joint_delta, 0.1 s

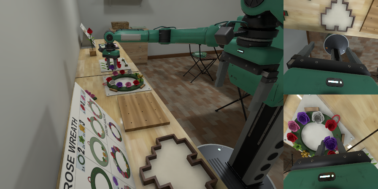R joints 77 55 -72 56 81 -91 -58, 686 -585 124, 0 1 -100, 84 -54 -1, 39. L joints 106 52 -80 128 -68 101 -100, 409 198 326, 0 0 -100, 0 -100 0, 110. Torso joints 577. Camera 715 477 520, -19 -84 -51, -98 22 1

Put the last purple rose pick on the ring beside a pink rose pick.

R516465500403483506438496 L500500500500501500500500
